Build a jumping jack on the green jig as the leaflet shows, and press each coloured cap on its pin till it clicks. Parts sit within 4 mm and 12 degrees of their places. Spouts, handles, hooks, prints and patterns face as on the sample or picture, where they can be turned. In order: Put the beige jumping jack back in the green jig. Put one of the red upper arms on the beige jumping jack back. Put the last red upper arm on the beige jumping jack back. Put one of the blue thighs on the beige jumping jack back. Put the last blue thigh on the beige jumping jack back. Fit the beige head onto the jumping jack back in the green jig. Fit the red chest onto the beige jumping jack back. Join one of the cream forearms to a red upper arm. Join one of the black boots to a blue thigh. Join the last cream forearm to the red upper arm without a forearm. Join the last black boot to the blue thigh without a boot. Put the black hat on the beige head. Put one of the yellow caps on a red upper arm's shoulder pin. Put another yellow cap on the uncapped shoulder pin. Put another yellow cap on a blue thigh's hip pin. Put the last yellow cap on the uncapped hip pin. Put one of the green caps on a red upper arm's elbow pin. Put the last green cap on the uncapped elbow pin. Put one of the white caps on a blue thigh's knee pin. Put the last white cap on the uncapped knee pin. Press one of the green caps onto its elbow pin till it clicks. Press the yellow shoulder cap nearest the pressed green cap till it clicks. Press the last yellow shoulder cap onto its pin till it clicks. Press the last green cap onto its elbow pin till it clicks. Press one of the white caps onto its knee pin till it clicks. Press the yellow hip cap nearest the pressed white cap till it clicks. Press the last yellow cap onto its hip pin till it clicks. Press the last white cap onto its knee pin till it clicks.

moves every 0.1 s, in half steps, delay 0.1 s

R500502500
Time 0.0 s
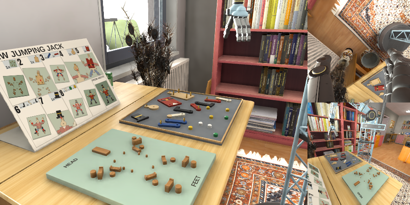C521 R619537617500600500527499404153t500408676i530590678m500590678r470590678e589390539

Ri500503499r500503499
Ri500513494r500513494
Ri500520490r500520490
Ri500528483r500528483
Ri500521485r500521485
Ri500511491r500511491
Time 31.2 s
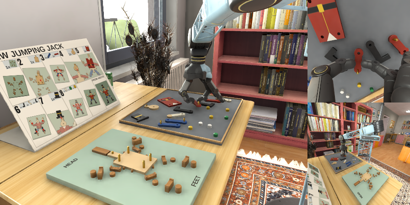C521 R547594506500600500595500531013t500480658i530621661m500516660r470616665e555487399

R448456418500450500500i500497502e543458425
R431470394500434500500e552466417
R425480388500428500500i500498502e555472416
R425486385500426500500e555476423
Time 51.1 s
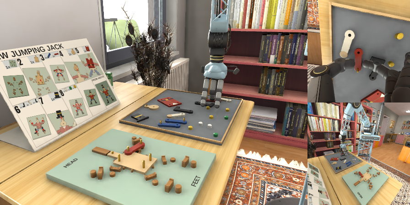C521 R571600526500600500465500406018t500478658i530624657m500520660r470624658e569426479

Re509488504
hold
hold
hold
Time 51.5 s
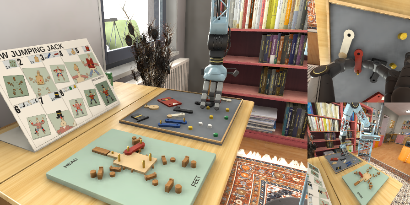C521 R571601526500600500465500406018t500478658i530624657m500520660r470624658e570426483

hold
R503502500
hold
hold
hold
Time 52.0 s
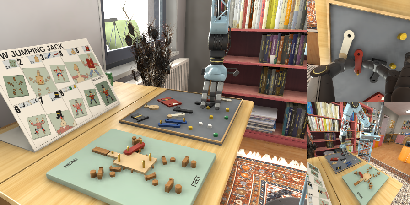C521 R571601526500600500465500406018t500478658i530624657m500520660r470624658e571426483

Rt500503500m500497500
Rt500505500m500495500
hold
Rt500504500m500495500
Rt500500499i500499501m500498499r500500499
Ri500496503r500499501
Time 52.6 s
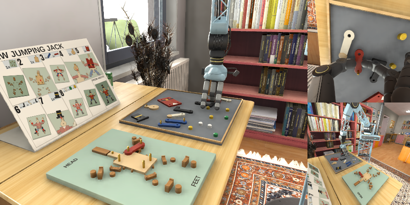C521 R571601526500600500465500406012t500481659i530624657m500517661r470623658e571426483

R500498500i500495504r500499501e508484489
R500486500i500495504e515474486
R499464494e526454477
R493442485500496500500i500498502m500499499r500499501e539436466
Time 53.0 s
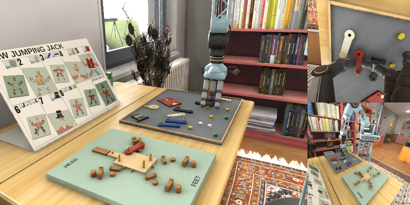C521 R571599526500600500465500406013t500480658i530619661m500516660r470622660e572425483

R473438461500486500500e544428455
R449454430501474498500e539438449
R429472403501464498500e525454441
R420484389498460499500
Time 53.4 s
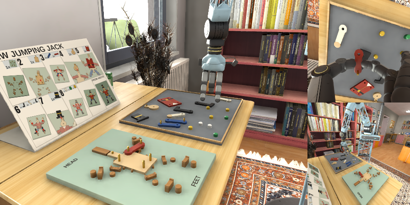C521 R564588516500600501477501403013t500480658i530618662m500516660r470621661e579414478

R417490382498458499500
R414492380500456500500
R412492379500456500500e494494391
R414494380500456500500e498498393
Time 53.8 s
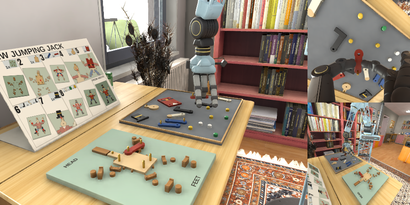C521 R547585492501600501507501400013t500480658i530618663m500516660r470621661e577411461

R414494380499456502500e499502401
R414496380499454502500
R414496380499456502500
R414498380500456500500
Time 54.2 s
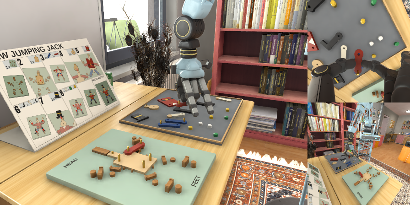C521 R529583468500600500539500408013t500481658i530618663m500516660r470621661e575413441

R412498379500456500500e502516425
R414500380499456502500e499520428
R414500380499456502500e498524437
R414500380499456502500e495526445
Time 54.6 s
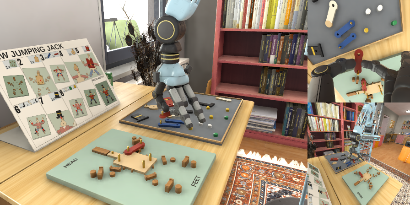C521 R511583443501600501565500424013t500481658i530618663m500516660r470621661e573419425

R414502380499456502500e492532450
R414502380499456502500
R415504381499456502500
R418504385499458502500i500499500
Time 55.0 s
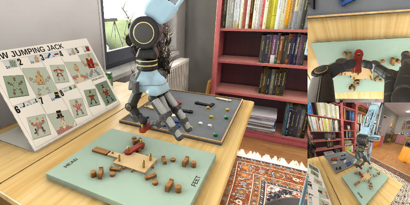C521 R493582418501600501586500448013t500481658i530618663m500516660r470621661e570428414

R422510393499460502500e481554464
R428516402499464502500e480558469
R444526421499472502500e479550488
R464536450499482502500e478538507
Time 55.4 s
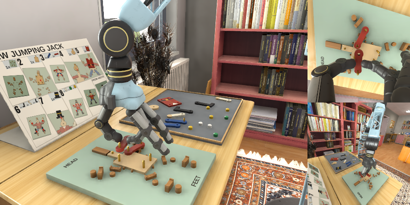C521 R477585397501600501596499473013t500481658i530617663m500516660r470621661e565441406

R481534479499490502500e486522510
R493520493e497504505
Re503490502
hold
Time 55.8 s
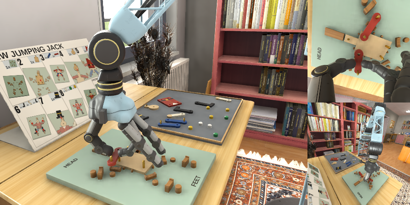C521 R474590392501600501598500480013t500481658i530617663m500516660r470621661e561449407

hold
hold
R500508500
R500512500
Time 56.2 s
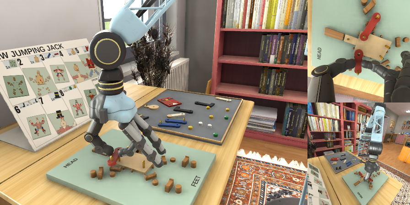C521 R474589392500600500598500480013t500481658i530617663m500516660r470621661e561448407

R500514500
R500512500
R500508500
hold
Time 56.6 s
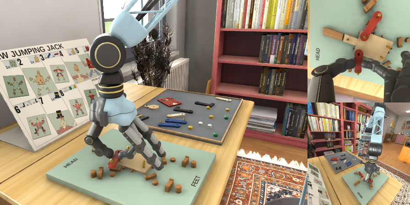C521 R474592392500600500598500480013t500481658i530617663m500516660r470621661e561450407

hold
hold
R502514501
R500524500
R500528500
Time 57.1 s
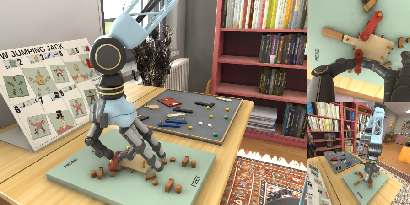C521 R474593392500600500598500480013t500481658i530617663m500516660r470621661e561450407

R500520500
hold
R500506500
hold
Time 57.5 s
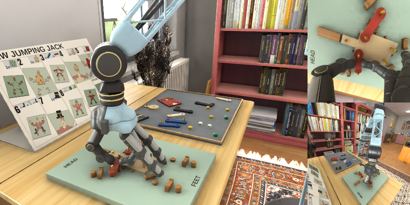C521 R474596392500600500598500480013t500481658i530617663m500516660r470621661e560453407

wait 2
Rm500499500
Rt500499500m500501500
hold
Rt500498500m500502500
Rt500498500i500503498m500503500r500502498
R500500503t500498500i500505496r500503497
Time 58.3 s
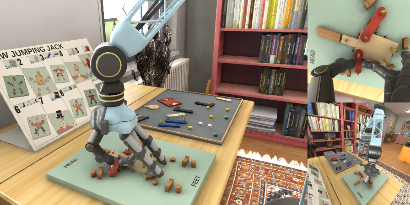C521 R474597392500600500598500480015t500479658i530617663m500517660r470621661e559453407

R502478504i500506496
R508454513500506500500i500505496r500505496
R524442542499524502500
R543448575499544502500
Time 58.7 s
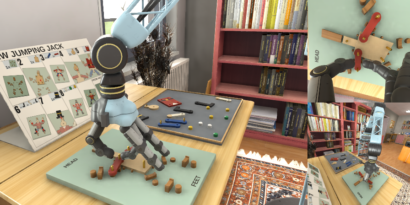C521 R475590394500600500597500477018t500478658i530624658m500519660r470622659e561449407

R557464599498558499500e535416527
R564480610497566498500e532426528
R569494618497570498500i500503497
R571500621498572499500
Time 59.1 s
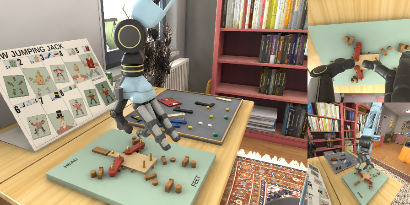C521 R487584414499600499579500439019t500478658i530620661m500520660r470625657e566434413

R571502624498572496500
R571502621498572496500i500503497
R571502621497570498500e517460544
R570504619497570498500i500503497
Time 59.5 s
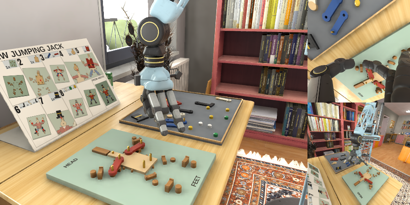C521 R502584438499600497538498408019t500478658i530618662m500520660r470625657e569425423

R566508614498568496500i500503497
R563518608498562496500i500503497
R554532593498554496500
R544542576500544497500i500505496
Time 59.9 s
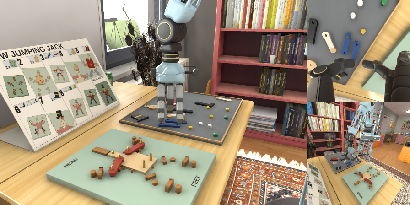C521 R515586461499600495492495400019t500478658i530616665m500520660r470625657e570420434

R528550547500528497500i500506495e485518524
R513550519500512500500e485520511
R502534504i500505496e492510501
R500514500500500500500i500505496e502496497
